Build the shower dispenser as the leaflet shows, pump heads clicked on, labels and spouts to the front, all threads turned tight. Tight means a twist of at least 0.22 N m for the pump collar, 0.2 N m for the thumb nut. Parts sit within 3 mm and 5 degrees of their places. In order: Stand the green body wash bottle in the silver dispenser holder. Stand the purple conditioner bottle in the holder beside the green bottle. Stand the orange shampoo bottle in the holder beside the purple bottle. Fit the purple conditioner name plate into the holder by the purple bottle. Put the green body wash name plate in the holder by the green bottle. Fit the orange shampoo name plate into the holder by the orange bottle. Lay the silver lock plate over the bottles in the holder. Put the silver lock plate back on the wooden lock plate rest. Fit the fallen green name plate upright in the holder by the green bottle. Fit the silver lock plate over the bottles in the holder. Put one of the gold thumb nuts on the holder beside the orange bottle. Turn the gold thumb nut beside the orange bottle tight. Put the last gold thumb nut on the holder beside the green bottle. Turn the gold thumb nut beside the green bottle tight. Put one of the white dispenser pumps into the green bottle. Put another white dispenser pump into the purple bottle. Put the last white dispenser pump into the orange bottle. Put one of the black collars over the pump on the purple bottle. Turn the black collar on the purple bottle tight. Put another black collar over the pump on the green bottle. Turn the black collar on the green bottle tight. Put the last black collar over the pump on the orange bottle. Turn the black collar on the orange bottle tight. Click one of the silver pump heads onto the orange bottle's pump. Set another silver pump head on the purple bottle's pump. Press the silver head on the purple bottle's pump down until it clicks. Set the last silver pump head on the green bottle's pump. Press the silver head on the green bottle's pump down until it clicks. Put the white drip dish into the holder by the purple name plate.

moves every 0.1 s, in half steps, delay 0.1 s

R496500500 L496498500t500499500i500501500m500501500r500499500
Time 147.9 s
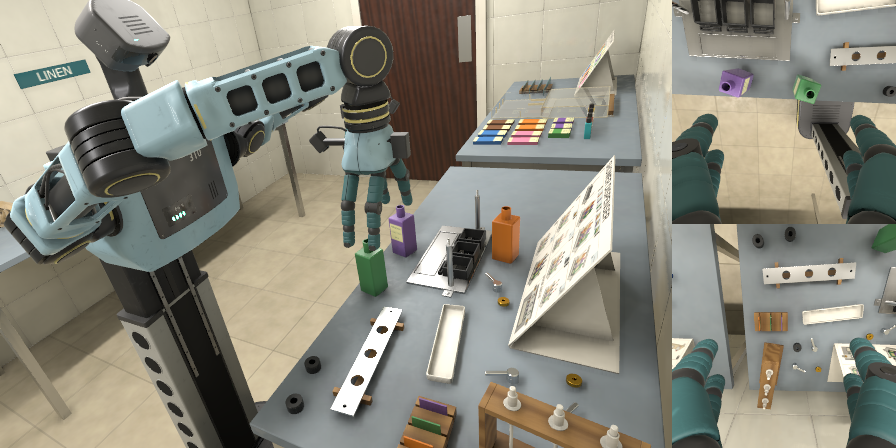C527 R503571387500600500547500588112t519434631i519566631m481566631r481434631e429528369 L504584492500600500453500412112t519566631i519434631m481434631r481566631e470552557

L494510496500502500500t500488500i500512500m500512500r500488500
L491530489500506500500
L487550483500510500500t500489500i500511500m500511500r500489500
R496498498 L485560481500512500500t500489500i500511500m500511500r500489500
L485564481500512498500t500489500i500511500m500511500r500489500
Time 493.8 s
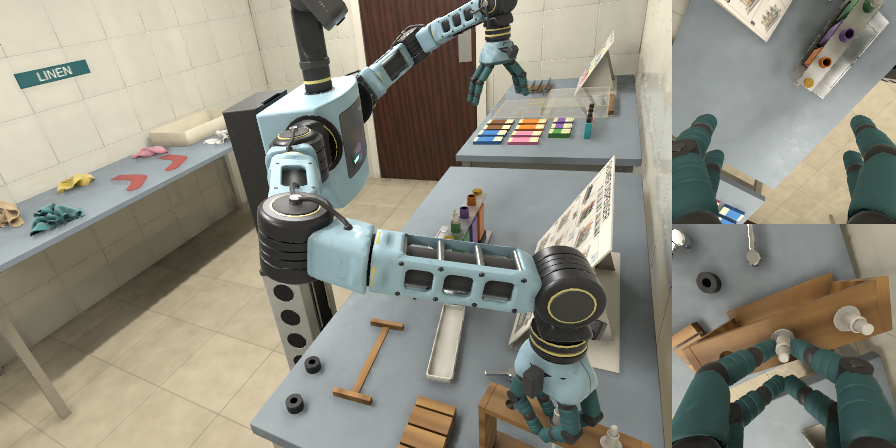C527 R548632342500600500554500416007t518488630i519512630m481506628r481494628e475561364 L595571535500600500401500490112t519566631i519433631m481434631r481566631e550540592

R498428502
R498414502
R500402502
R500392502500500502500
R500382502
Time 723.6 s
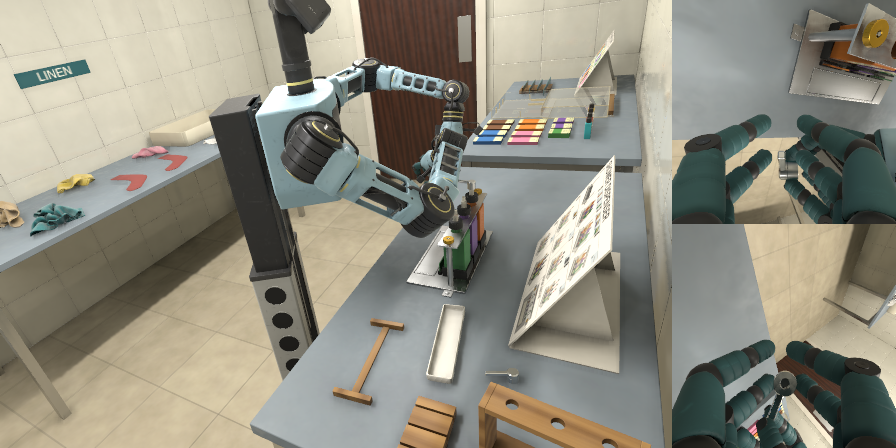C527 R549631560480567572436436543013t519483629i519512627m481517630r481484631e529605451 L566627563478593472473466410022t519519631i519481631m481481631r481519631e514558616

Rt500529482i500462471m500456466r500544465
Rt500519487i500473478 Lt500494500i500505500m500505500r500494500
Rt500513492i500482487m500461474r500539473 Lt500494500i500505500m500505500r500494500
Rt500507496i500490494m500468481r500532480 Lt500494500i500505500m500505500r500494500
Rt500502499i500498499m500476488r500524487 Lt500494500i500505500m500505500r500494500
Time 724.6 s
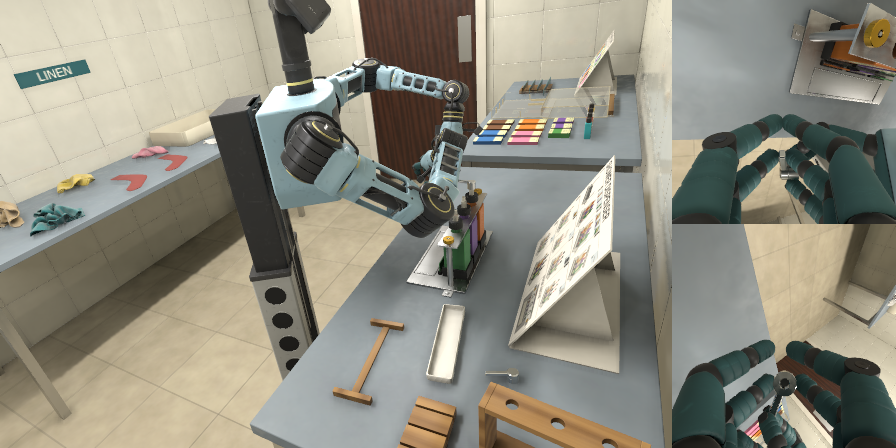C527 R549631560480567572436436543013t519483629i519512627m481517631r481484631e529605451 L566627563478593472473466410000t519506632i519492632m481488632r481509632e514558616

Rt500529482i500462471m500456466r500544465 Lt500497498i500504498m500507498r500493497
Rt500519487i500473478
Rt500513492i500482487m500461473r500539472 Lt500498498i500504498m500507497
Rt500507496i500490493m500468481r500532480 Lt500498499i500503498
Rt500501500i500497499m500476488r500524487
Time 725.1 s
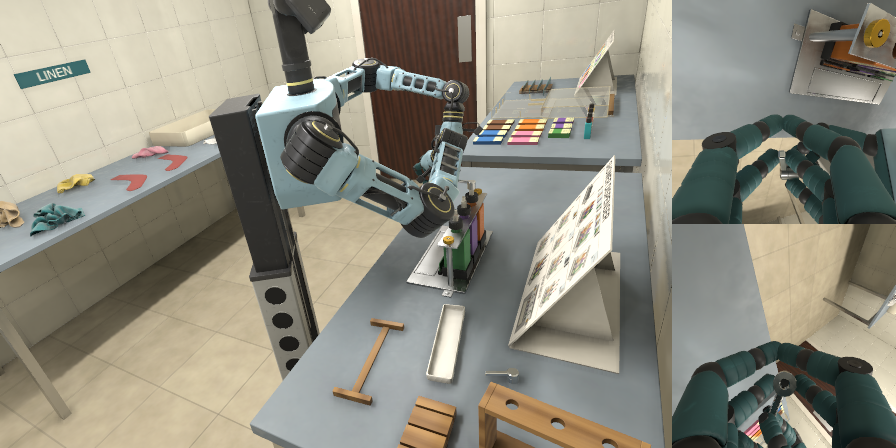C527 R549631560480567572436436543000t519492625i519502622m481515630r481486630e529605451 L566627563478593472473466410000t519505631i519492631m481489632r481508632e514558616

Rt500496503i500506503m500485494r500516493
Rt500490504i500514506m500494498r500506497
Rt500489504i500516506m500498499r500503499
Rt500504498i500495498m500479491r500521491
Rt500522488i500472482m500463477r500537476
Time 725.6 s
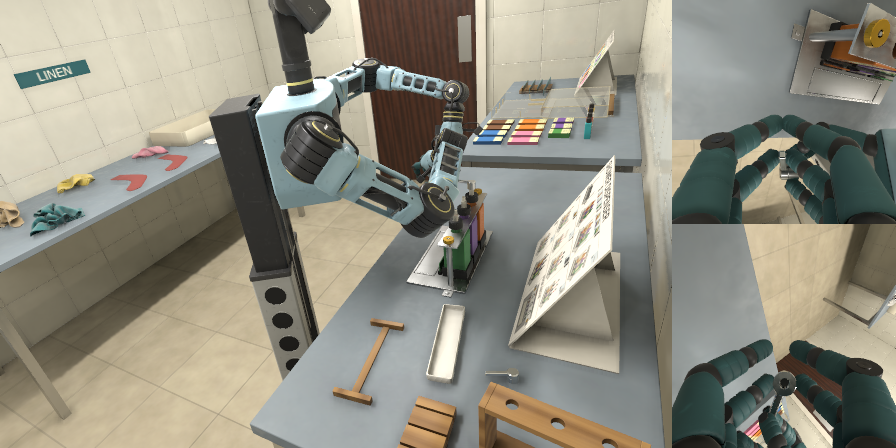C527 R549631560480567572436436543016t519482630i519514627m481517630r481484631e529605451 L566627563478593472473466410000t519505631i519492631m481489632r481508632e514558616

Rt500529482i500463471m500456466r500544465
Rt500518488i500474479
Rt500514492i500480485m500460471r500540470
Rt500508495i500488492m500466479r500534478
Rt500503499i500495497m500474486r500527485
Rt500497502i500504502m500482492r500518492
Rt500491504i500512506m500491497r500509497
Rt500488505i500517507m500498499r500502499
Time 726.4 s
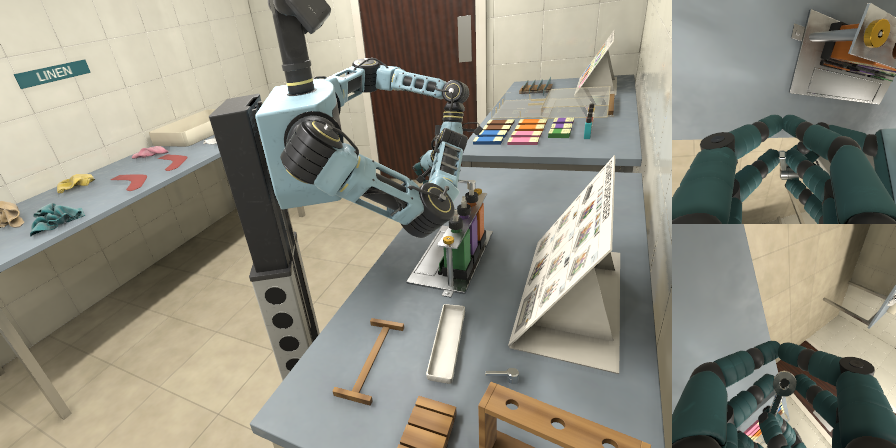C527 R549631560480567572436436543000t519490627i519504623m481516630r481485630e529605451 L566627563478593472473466410000t519505631i519492631m481489632r481508632e514558616

Rt500493503i500511505m500495499r500505498
Rt500511495i500486493m500476488r500525487
Rt500527486i500465477m500460474r500540473
Rt500528483i500463472m500456466r500544466
Rt500517489i500476481m500457467r500543467
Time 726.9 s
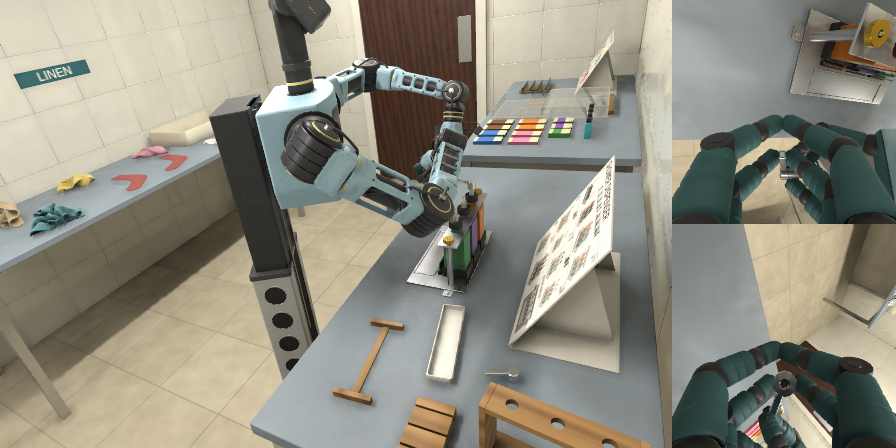C527 R549631560480567572436436543000t519492625i519502622m481515630r481486630e529605451 L566627563478593472473466410000t519505631i519492631m481489632r481508632e514558616

Rt500512493i500484489m500463476r500537475
Rt500506497i500492495m500470483r500530483
Rt500500501i500501500m500478490r500522489
Rt500494503i500509504m500487495r500513495
Rt500488505i500517507m500497499r500503499
Rm500498499r500502499
Rt500491503i500513505m500501500r500498500
Rt500493501i500511503m500505500r500494500
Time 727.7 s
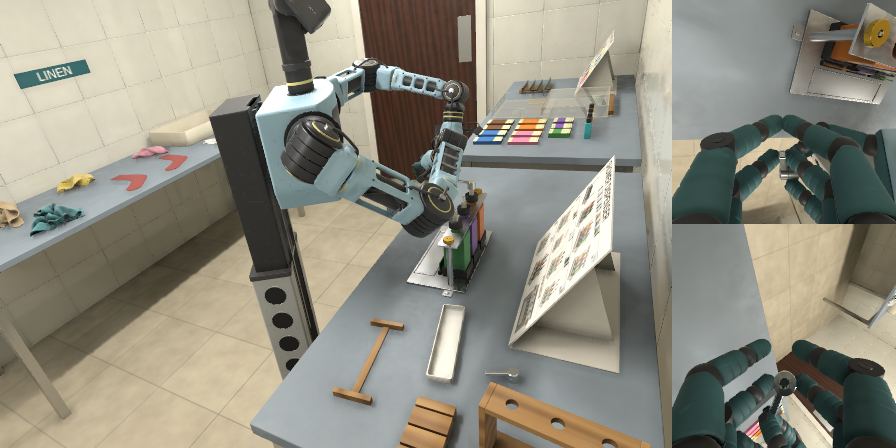C527 R549631560480567572436436543020t519480631i519517628m481517631r481484631e529605451 L566627563478593472473466410000t519505631i519492631m481489632r481508632e514558616

Ri500508502m500506501r500493501
Rr500494500
Ri500502500m500503500r500497500
R498494494
R501486484t500501500i500499500
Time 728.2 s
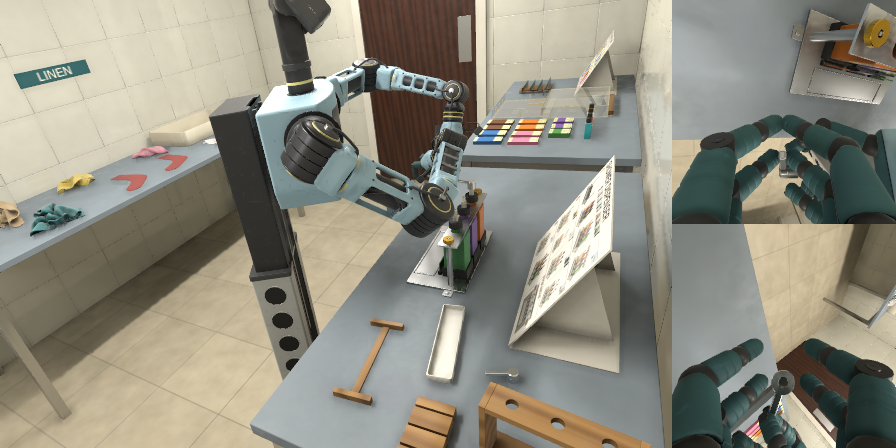C527 R549631560480567572436436543035t519474631i519525631m481523631r481477631e529605451 L566627563478593472473467410000t519505631i519492631m481489632r481508632e514558616

R506474472
R509462458
R511452449
R514450445t500501499i500499500
R511458455
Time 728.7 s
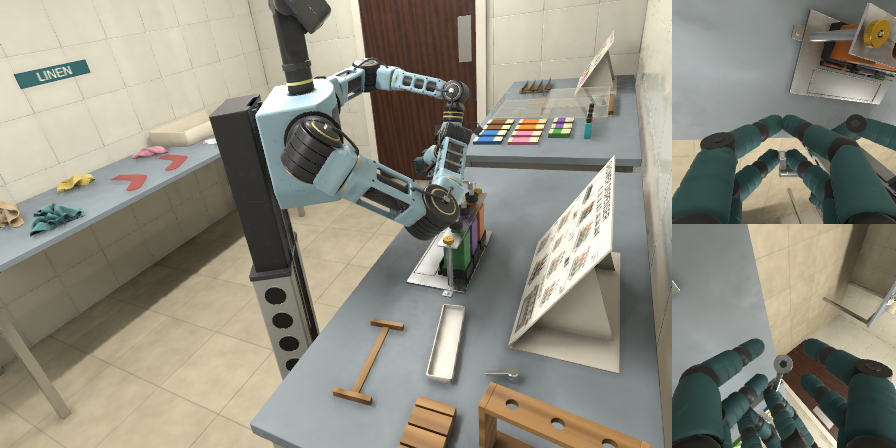C527 R551625553481567572436436543033t519475631i519524631m481523631r481477631e530604446 L566627563478593472473466410000t519505631i519492631m481489632r481508632e514558616

R506474470t500501500
hold
hold
hold
hold
R496468498 Lt500498499
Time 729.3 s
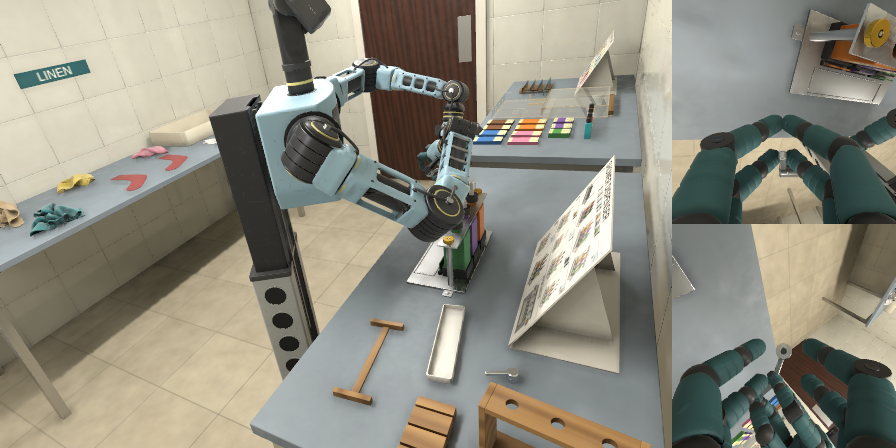C527 R552621549480567572436436543031t519477631i519524631m481523631r481477631e531602442 L566627563478593472473466410000t519505631i519492631m481489632r481508632e514558616

R498438496 L496498494498498502500
R499418488498494494500 L487490477494486508500
R502416474495486486500 L477482454487472515500
R506422444488470471500 L463468423478452531500
R512430413481454457500 L452456403471436544500e494502504
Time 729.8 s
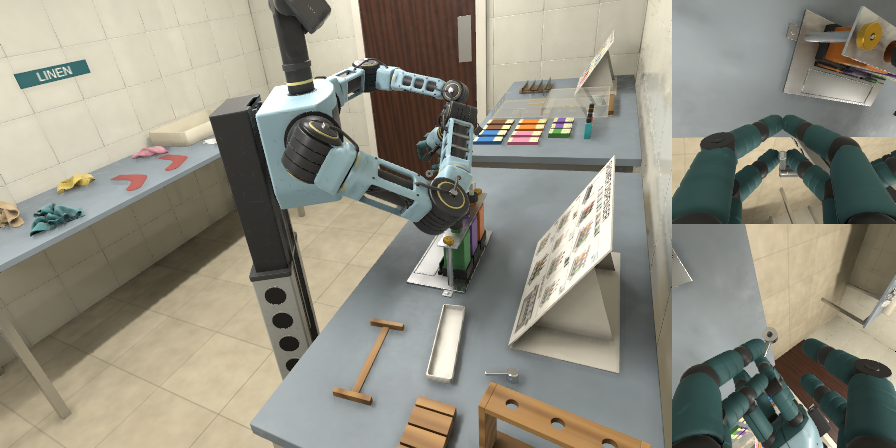C527 R553610547480568570433438542031t519477631i519524631m481523631r481477631e535598442 L565626560477592468480463409000t519505631i519492631m481489632r481508632e514558617

R517438385473438446500e533430460 L445446390468426556500e494502504
R523448365468428440500e529428452 L445442390470424564500
R525460353464422442500 L448442397472426568500
R526472347461420445500 L454444407475430573500
R524486345459420451500e508428430 L459446415477436575500
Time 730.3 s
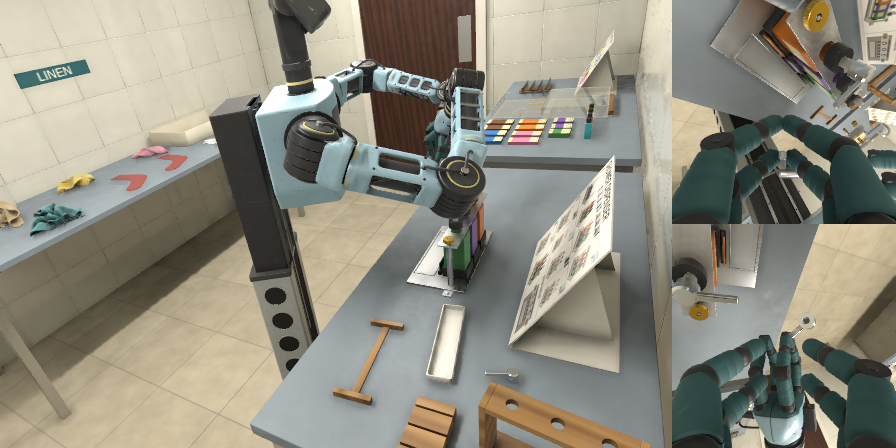C527 R556599525484585550405473516031t519477631i519524631m481523631r481477631e541585433 L555616540469573438538450422000t519505631i519492631m481489632r481508632e512558618

R524498343457422457500e499422416 L465450424481442575500
R522512345454424463500e492414411 L470456432483446575500
R520522347454428469500e483418415 L476460440485450573500
R516528367459438477500e479424425 L479464447487452573500
R511526390465450484500e480444443 L483468453487456571500
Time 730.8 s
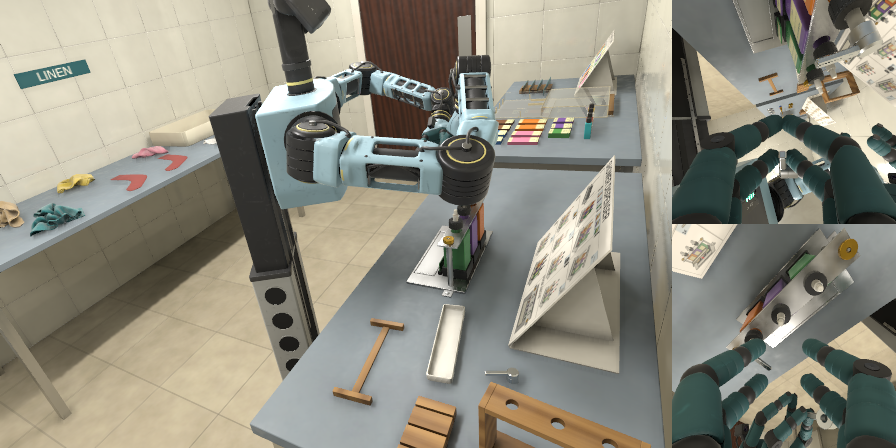C527 R562599494495598517405500468031t519477631i519524631m481523631r481477631e540570416 L548606524469547418585475453000t519505631i519492631m481489632r481508632e510560619

R507520428477468490500 L487474457489460571500
L488478463489464571500
R499504484 L492482467492468570500
L494486472492470568500
L496490474492472568500
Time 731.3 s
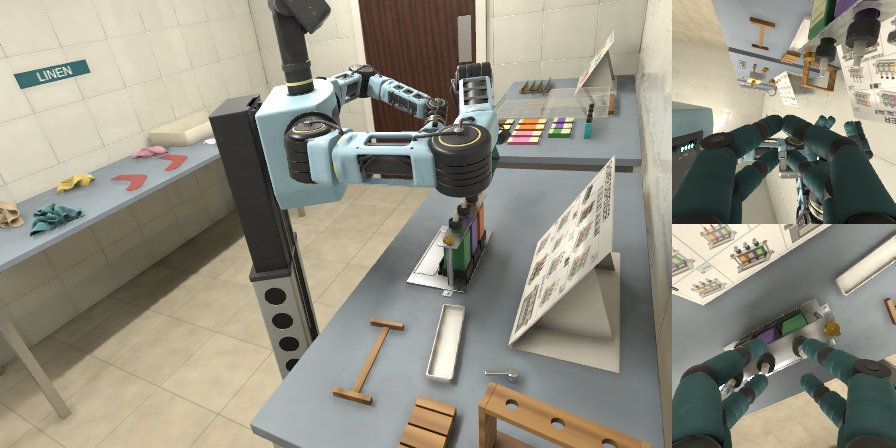C527 R564603479500600501415500447031t519477631i519524631m481523631r481477631e538563409 L546600515475526407596519480000t519505631i519492631m481489632r481508632e509562619

L496492474492472566500e502508498
L498496476492474566500e502504500
L499500480494476564500
L501504482494478564500
L501506484494480564500
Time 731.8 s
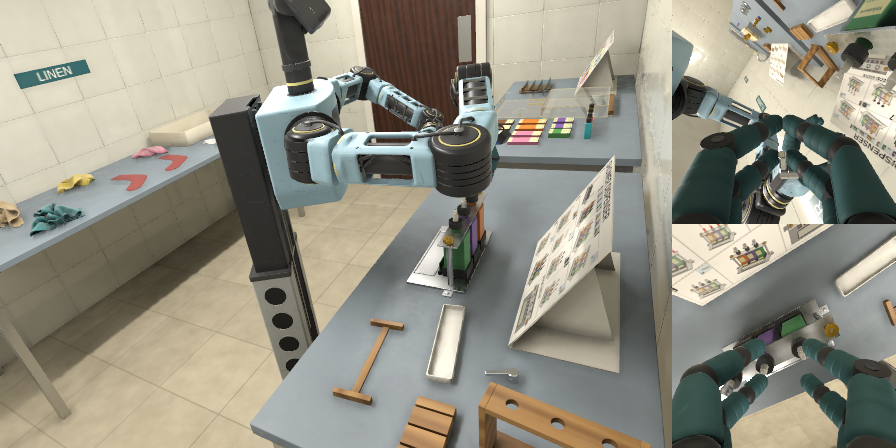C527 R564603479500600500415500447031t519477631i519524631m481523631r481477631e538563409 L546599510485512402580560495000t519505631i519492631m481489632r481508632e509564619

L501508484494480562500
L501512486494482562500
L501514488494482562500
L503518488494484562500
L503520490494484560500
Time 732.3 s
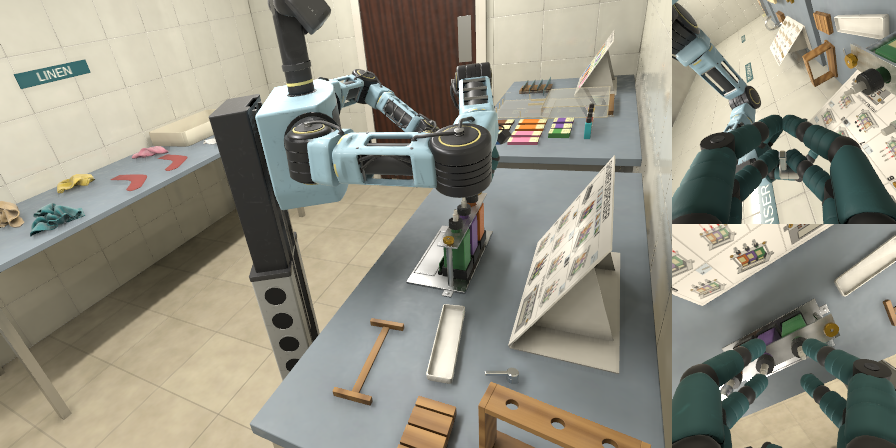C527 R564603479500600500415500447031t519477631i519524631m481523631r481477631e538563409 L547600507495503400546589500000t519505631i519492631m481489632r481508632e510567619

L503524490494486558500
L501532492495488552500
L500540494495490544500
L500558496496492530500
L498570498
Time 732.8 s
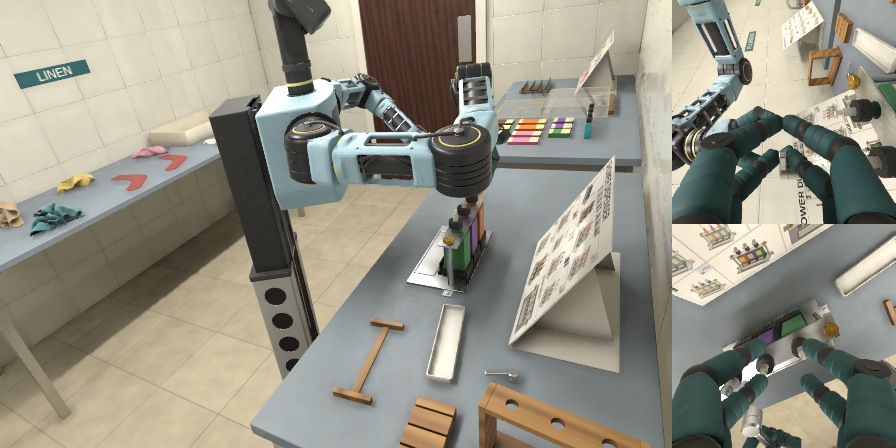C527 R564603479500600500415500447031t519477631i519524631m481523631r481477631e538563409 L548606506504498400509600499000t519505631i519492631m481489632r481508632e510571618

L496556498
L496532498
hold
L498504498
hold
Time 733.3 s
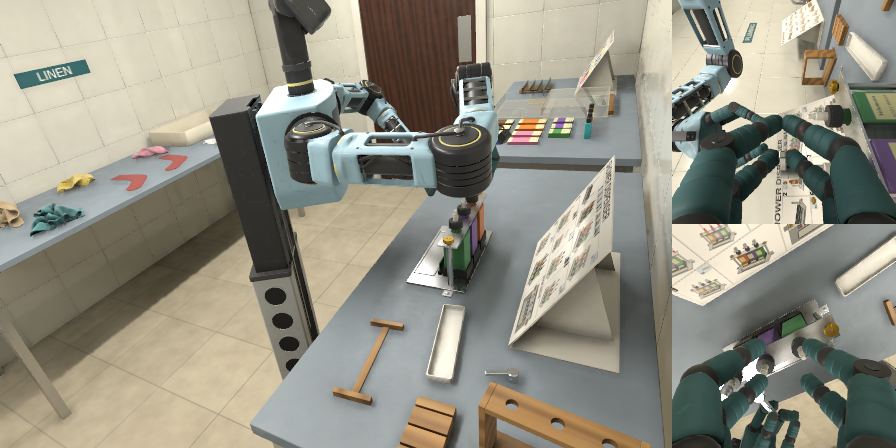C527 R564603479500600500415500447031t519477631i519524631m481523631r481477631e538563409 L548615505507498400502600498000t519505631i519492631m481489632r481508632e512576616

hold
L500506500502504500500
L500512500504506500500e517490491
L500516500
R498500502t500501500r500501500 L498516500
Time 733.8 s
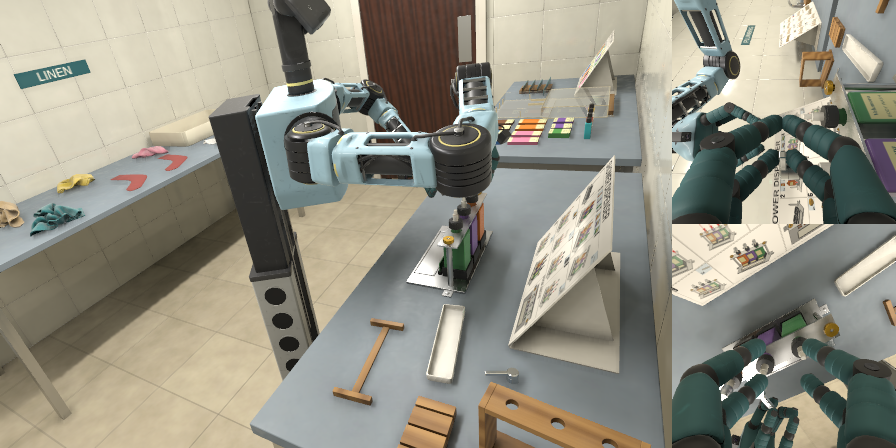C527 R564603479500600500415500447031t519477631i519524631m481523631r481477631e538563409 L549617506505499400502600499000t519505631i519492631m481489632r481508632e513575615

R499502520t500505498i500493498m500493498r500507498 L498514498
R499502540t500502500i500498500m500498500r500502500 L498512500
R500504560t500506499i500491498m500490498r500510498 L498508500
R502506568t500499501i500502501m500502501r500499501 L498506500
R502516568i500501501m500502501 L498506500
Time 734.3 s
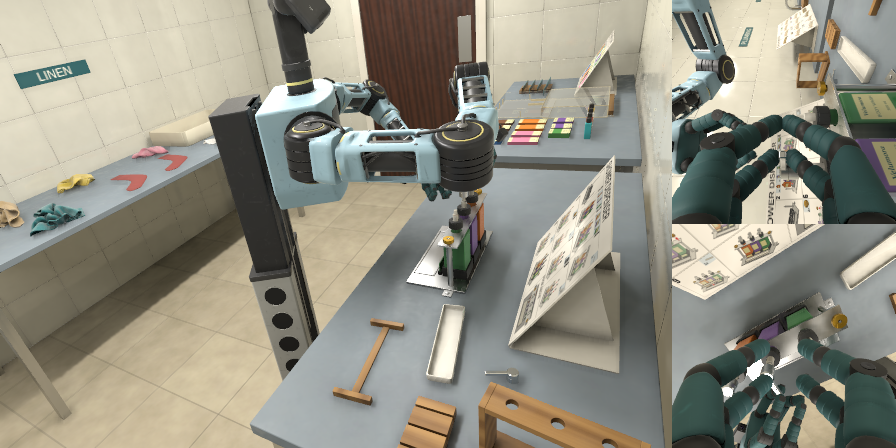C527 R564604486500600500415500447021t519481630i519518630m481518630r481483630e540563413 L549619505504499400502600499000t519505631i519492631m481489632r481508632e514576614

R500526558t500498500m500503501r500497501
R498538538i500500501
R497542518t500501500
R498532506 L498500498
R498518500
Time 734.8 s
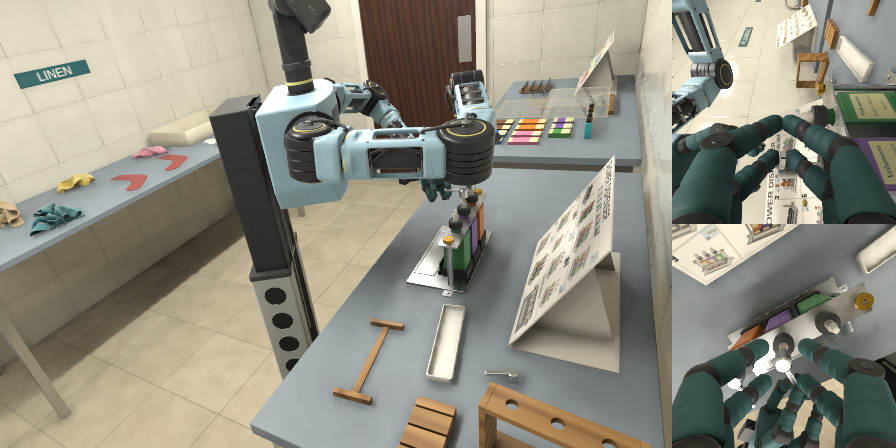C527 R564610495500600500415500447024t519480631i519520631m481520631r481480631e543565422 L549620506504499400502600499000t519505631i519492631m481489632r481508632e515576614

L498500498
hold
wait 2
R498500498t500503499i500494498m500495499r500505499
R498504496t500512495i500481492m500482493r500518493
R498506496t500504500i500495500m500496500r500504500
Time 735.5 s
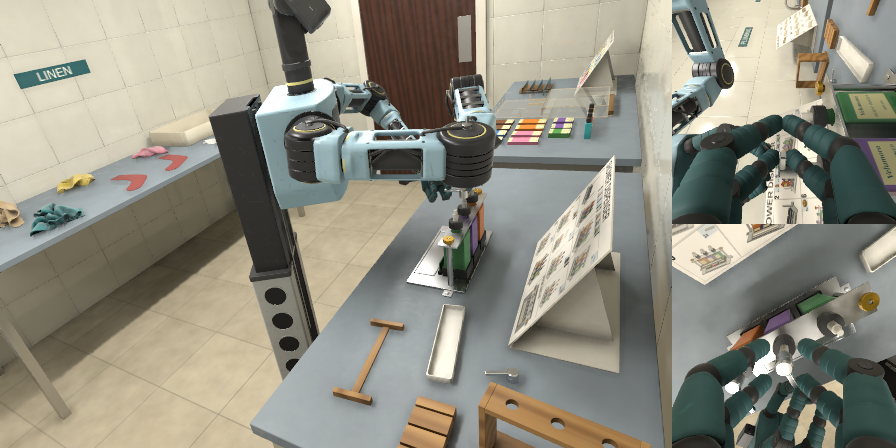C527 R564612495500600500415500447022t519481631i519519631m481519631r481481631e543566422 L549620506504499400502600500000t519505631i519492631m481489632r481508632e515576614

R498508498t500501502i500499502m500499502r500501502
R498506498t500499502i500502503m500502503r500498503 Lt500499499
R498506498t500503501i500499502m500499502r500502502
R498504498t500504500i500496500m500496500r500504500
R498504498t500504500i500496500m500495500r500505500 Lt500498499
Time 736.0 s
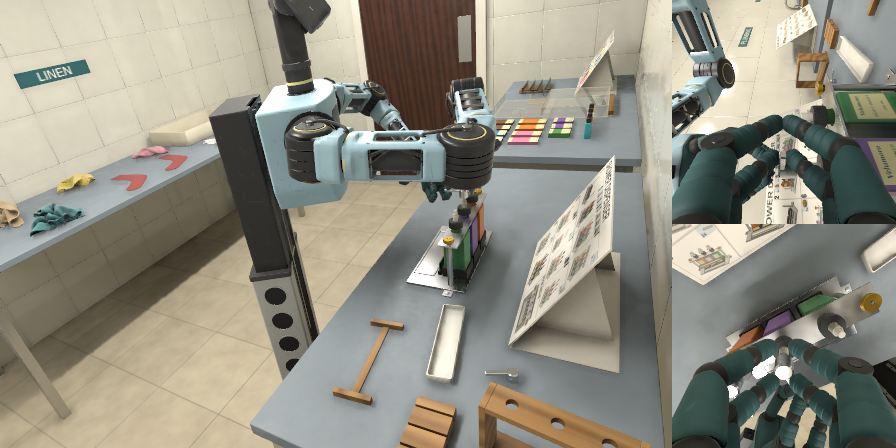C527 R564613495500600500415500447008t519487631i519511631m481512631r481488631e543566422 L549620506504499400502600499000t519506630i519492630m481489632r481508632e515576614

R498504498t500505500i500495500m500495500r500505500
R498504498t500504500i500496500m500495500r500505500
R498504498t500504500i500496500m500496500
R498504498t500506498i500491496m500490496r500510496
R498506500t500516491i500475485m500475485r500525485
